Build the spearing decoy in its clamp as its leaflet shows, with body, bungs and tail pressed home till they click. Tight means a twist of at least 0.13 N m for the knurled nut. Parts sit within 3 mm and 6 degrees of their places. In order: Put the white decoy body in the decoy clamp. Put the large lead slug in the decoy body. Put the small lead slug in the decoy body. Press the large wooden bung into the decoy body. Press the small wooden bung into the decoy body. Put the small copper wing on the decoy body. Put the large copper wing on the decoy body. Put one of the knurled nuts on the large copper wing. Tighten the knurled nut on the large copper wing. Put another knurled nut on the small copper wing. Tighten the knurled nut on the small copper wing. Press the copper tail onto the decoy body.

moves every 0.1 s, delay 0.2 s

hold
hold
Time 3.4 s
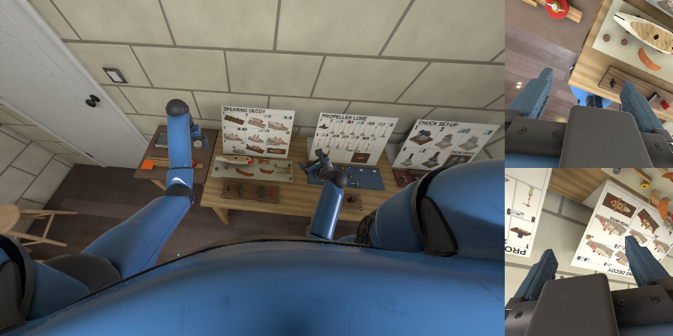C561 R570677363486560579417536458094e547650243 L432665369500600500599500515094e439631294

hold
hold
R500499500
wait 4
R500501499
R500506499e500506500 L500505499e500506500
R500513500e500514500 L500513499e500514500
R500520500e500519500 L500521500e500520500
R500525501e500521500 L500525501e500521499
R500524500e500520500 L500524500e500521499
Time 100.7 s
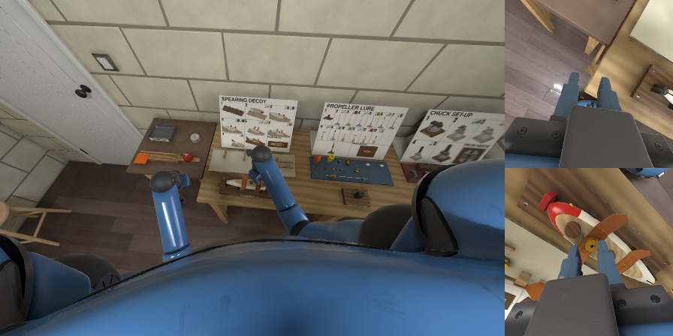C561 R509690339500600500432500427025e544649269 L421678330490591541597500525028e446651233

R524482539501458500500
R524482539501458500500
R524483538500458499500
R523486536500457499500
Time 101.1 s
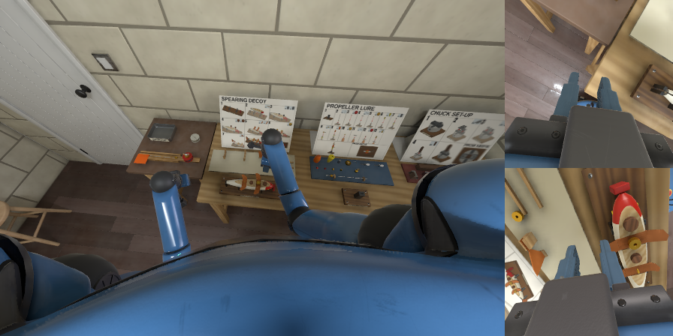C561 R519684355499600500484500401031e543646281 L421678330490591541597500525028e446651233

R521494532501458500500
R518503529501458500500
R515513523500458499500
R512523518500458499500
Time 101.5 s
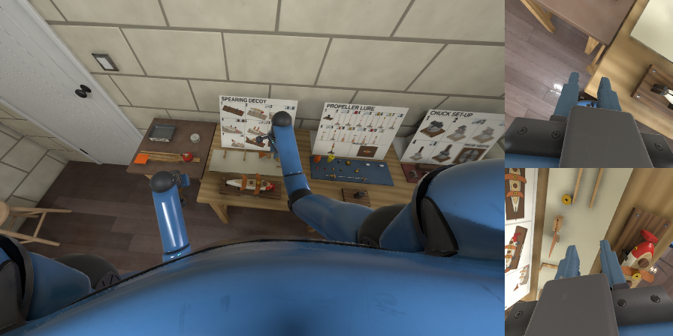C561 R529679371500600500546500411031e544641295 L421678330490591541597500525028e446651233

R509534513501458500500
R506541509501458500500
R504540507501463500500
R503534505501469500500
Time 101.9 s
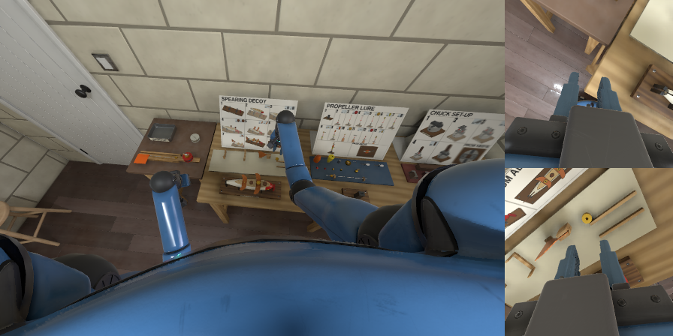C561 R535689379500600499590500457031e545637301 L421678330490591541597500525028e446651233

R502527503500476500500
R501519502500483500500
R500509501501491500500
hold
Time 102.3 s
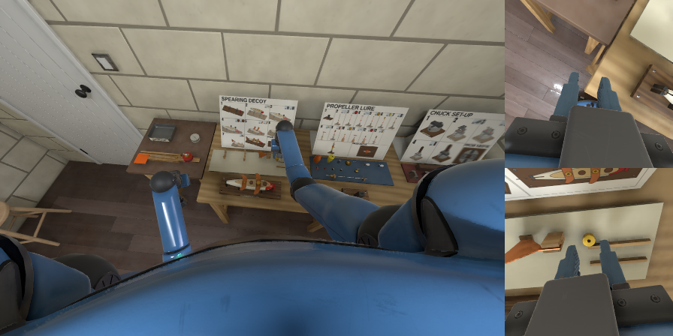C561 R536704382500600499600500504031e545636304 L421678330490591541597500525028e446651233

hold
hold
R500503500
R500507501
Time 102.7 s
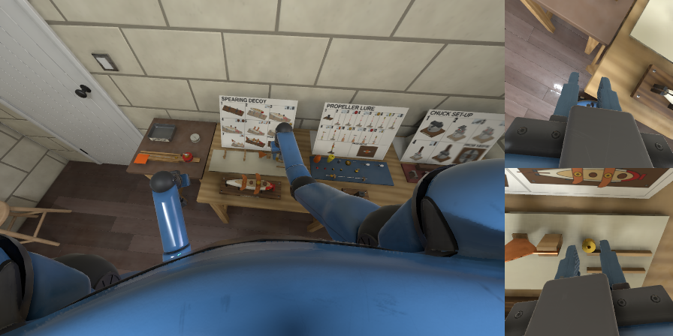C561 R536707382500600500599500512031e546636304 L421678330490591541597500525028e446651233

R500507501
R500505500500500500469
R500503499
hold
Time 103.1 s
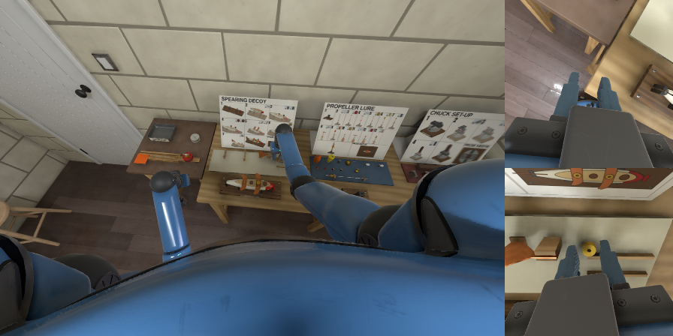C561 R536709383500600500599500512031e545635305 L421678330490591541597500525028e446651233

R500500500
hold
hold
hold
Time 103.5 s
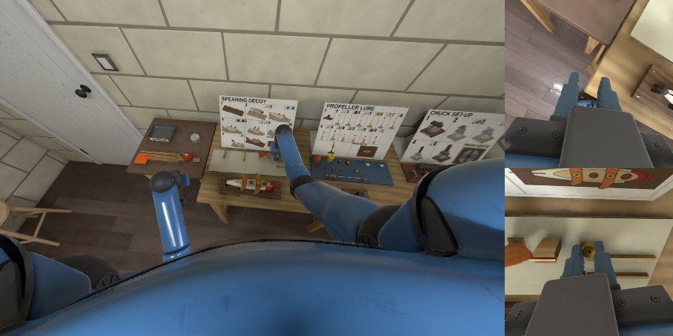C561 R536710382500600500599500512018e545635305 L421678330490591541597500525028e446651233

hold
R500493500
R499485499500498500500
R497479497500486500500
R494476494500472500500
R491474491500462500500
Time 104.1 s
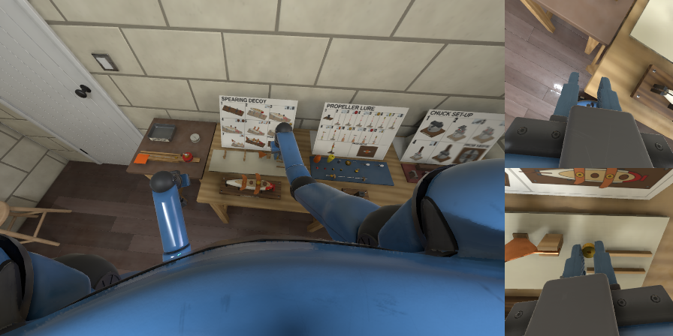C561 R536706382500600500599500516017e545635304 L421678330490591541597500525028e446651233

R488475488499457500500
R485478486499455500500
R482482483500455500500
R480486481500455500500
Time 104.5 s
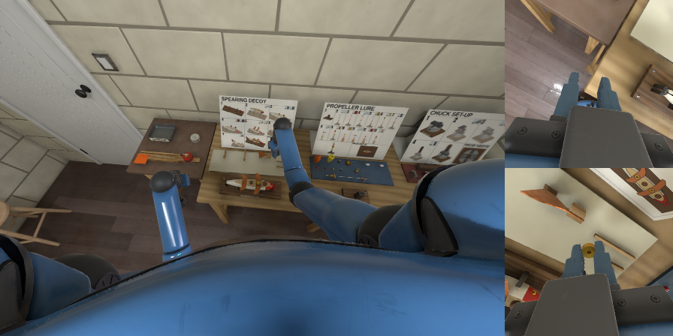C561 R531695378500600500572500569017e544638300 L421678330490591541597500525028e446651233

R478489479500455500500
R476491478500455500500
R475494476500455500500
R474495476500455500500
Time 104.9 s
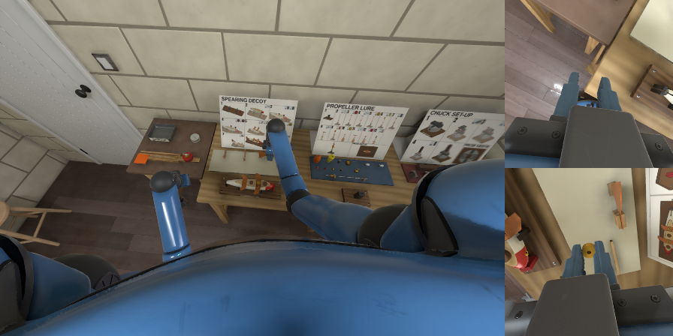C561 R523689370500600501520500598017e542641293 L421678330490591541597500525028e446651233

R474496475500455500500
R474496475499455500500
R474496476500455500500
R474496476500455500500
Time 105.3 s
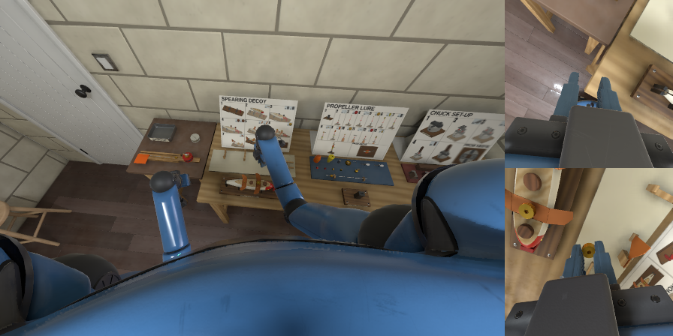C561 R511687358500600500445500584017e539644286 L421678330490591541597500525028e446651233

R475497476500455500500
R475500476500455500500
R476503477500456500500
R480506481500461500500
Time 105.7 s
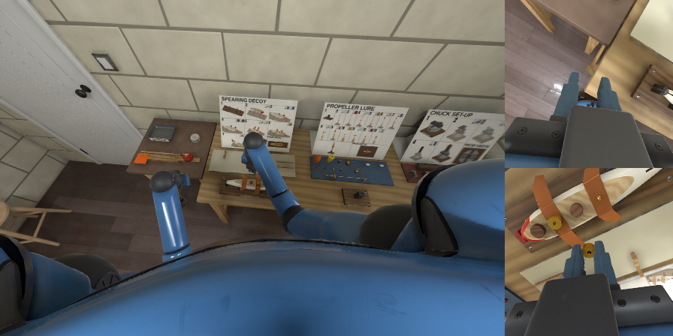C561 R499685347500600501404500529017e537646280 L421678330490591541597500525028e446651233

R484509485499467500500
R489509489499475500500
R493508493500482501500
R496506497500491501500
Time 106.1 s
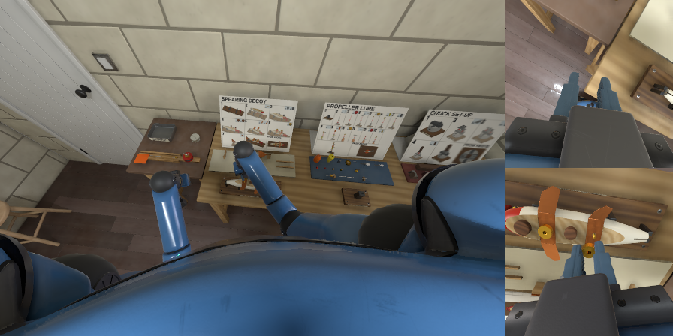C561 R491688340500600500404500473017e536647276 L421678330490591541597500525028e446651233

R499504499
R500502500500500500500
hold
hold
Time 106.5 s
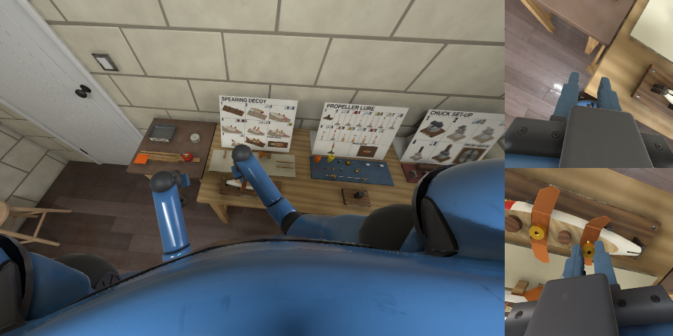C561 R489691338499600500408499462017e536647275 L421678330490591541597500525028e446651233

R500500500
R501501499
R501503499
R500505500
R500506500
R500506500
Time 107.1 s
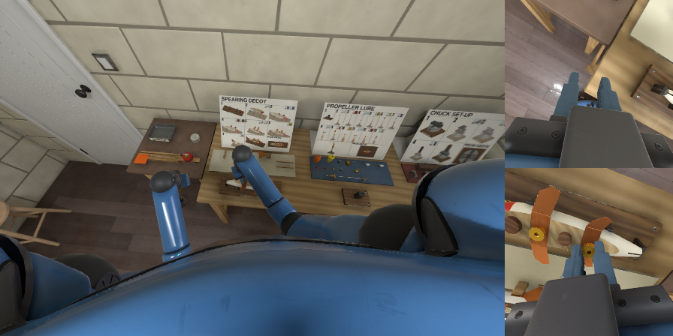C561 R490692338500600500408500462017e536647275 L421678330490591541597500525028e446651233

R500504500
hold
hold
hold
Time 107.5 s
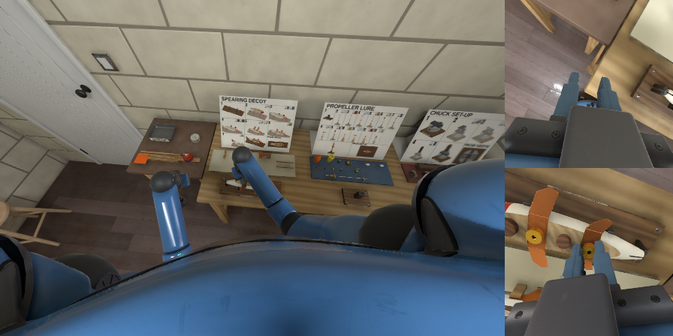C561 R490694338500600500408500462017e536647275 L421678330490591541597500525028e446651233

R500502500500524500500
R500502500500549500500
R500502500500558500500
R500502500500559500500
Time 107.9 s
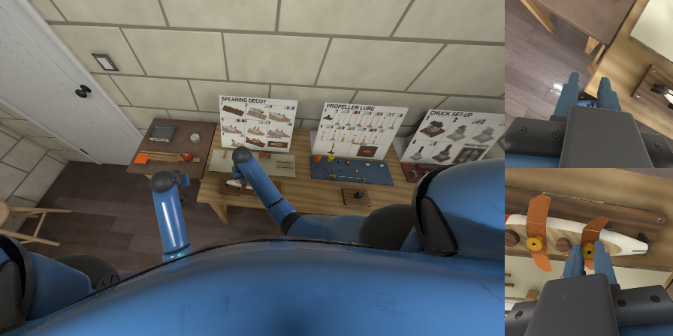C561 R489693338500600500403500476017e536647275 L421678330490591541597500525028e446651233

R500502500500559500500
R500502500500559500500
R500502500500559500500
R500502500500559501500
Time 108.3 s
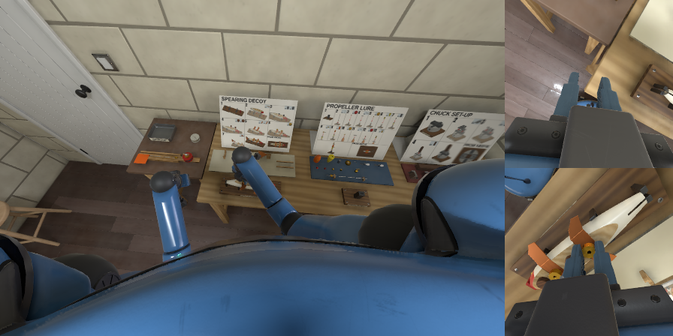C561 R490694338500600500427500568017e536647275 L421678330490591541597500525028e446651233

R500502500500559501500
R500502500500559500500
R500502500500559500500
R500502500500559500500
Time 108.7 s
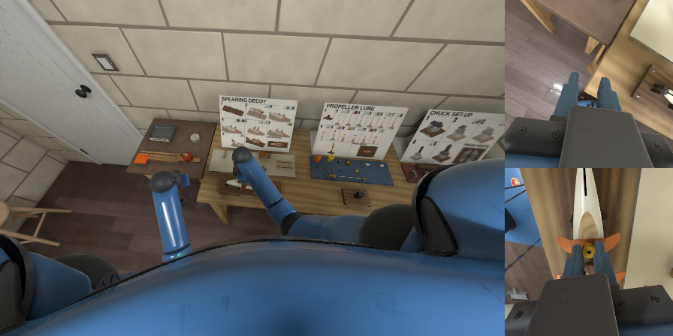C561 R490694338500600500507500600017e536647275 L421678330490591541597500525028e446651233

R500502500500559500500
R500502500500559501500
R500502500500559501500
R500502500500559500500
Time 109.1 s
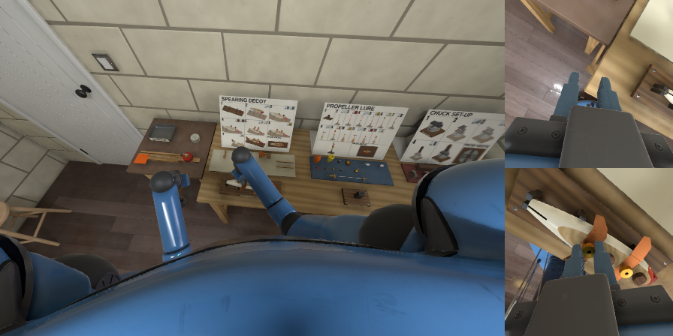C561 R490694338500600500582499557017e536647275 L421678330490591541597500525028e446651233

R500502500499559500500
R500502500499559501500
R500502500500559500500
R500502500500558500500
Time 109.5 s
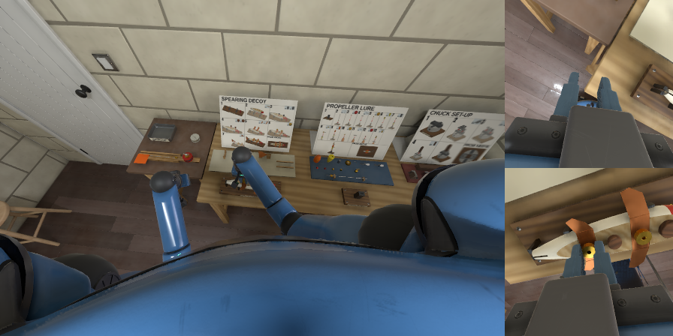C561 R490694338500600500596500471017e536647275 L421678330490591541597500525028e446651233

R500502500500559500500
R500502500500559500500
R500502500500559500500
R500502500500559500500
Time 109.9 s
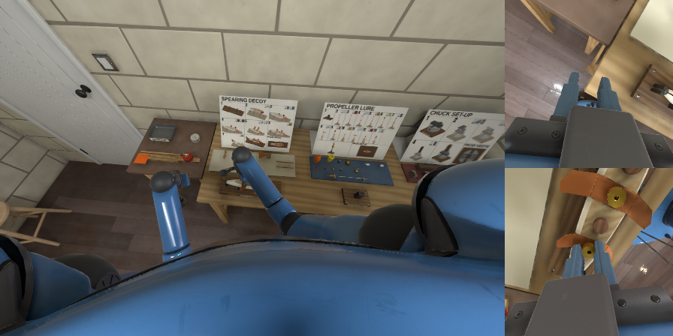C561 R489694338500600500538500407017e536647275 L421678330490591541597500525028e446651233

R500502500500558500500
R500502500500554500510
R500502500500534500507
R500502500500512500500
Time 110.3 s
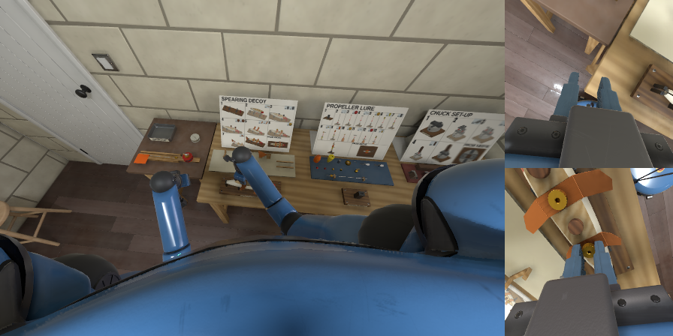C561 R489694338500600500453500412017e536647275 L421678330490591541597500525028e446651233

hold
R500500500
hold
hold
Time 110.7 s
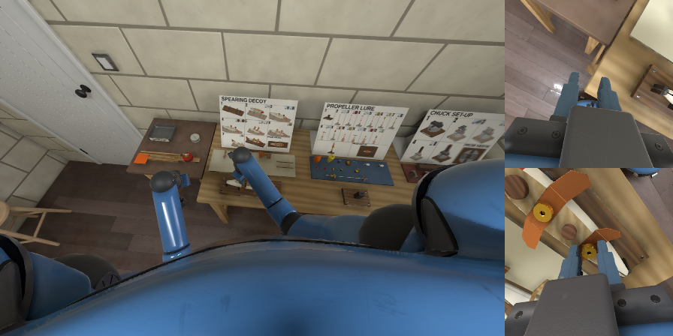C561 R490694338500600500436500423024e536647274 L421678330490591541597500525028e446651233

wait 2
R500500500500476500500
R500500500500451500500
R500500500500443500500
R500500500500442500500
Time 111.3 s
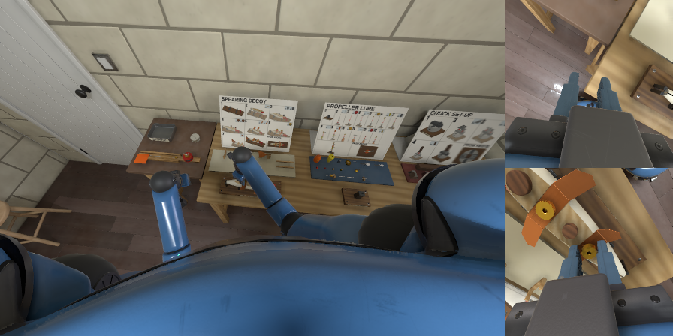C561 R490694338500600500449500414024e536647274 L421678330490591541597500525028e446651233

R500500500500441500500
R500500500500441500500
R500500500500442500500
R500500499500442500500
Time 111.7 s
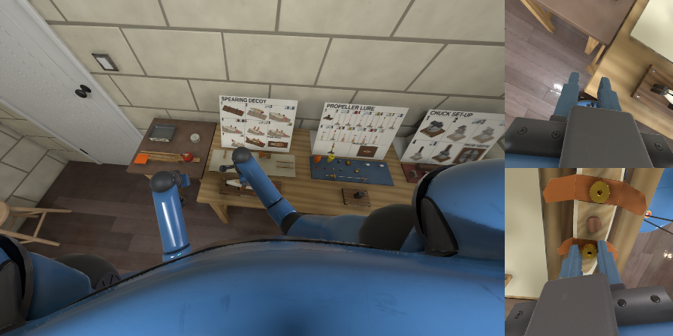C561 R489694338500600500534500406024e536647274 L421678330490591541597500525028e446651233

R500499499500442500500
R500499500500442500500
R501500500500442500500
R501500500500441500500
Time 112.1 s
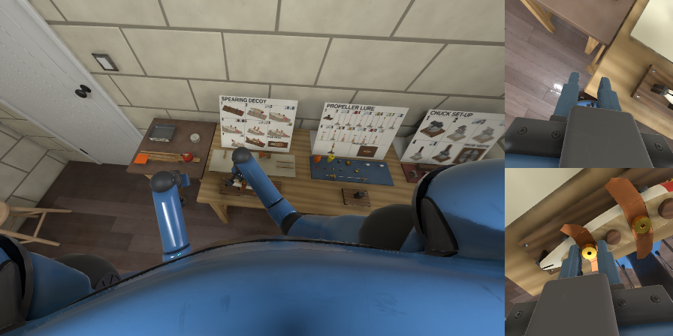C561 R489694338500600500595500468024e536647274 L421678330490591541597500525028e446651233

R500500500500442500500
R500500500500442500500
R500500500500442500500
R500500500501442500500
